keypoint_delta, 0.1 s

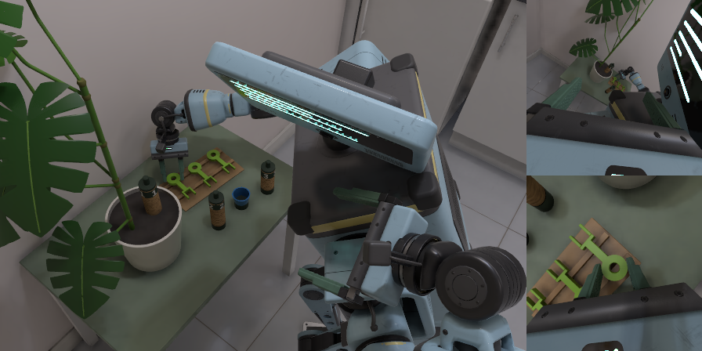R -265 1181 965, 5 90 -42, -99 -1 -16, 43. L 96 549 352, -66 47 58, 41 -41 81, 110. Base. Camera 1226, 1 77 64, 100 -2 0

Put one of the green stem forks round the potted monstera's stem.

R506457497494500496502500501 L500500500 B500500500
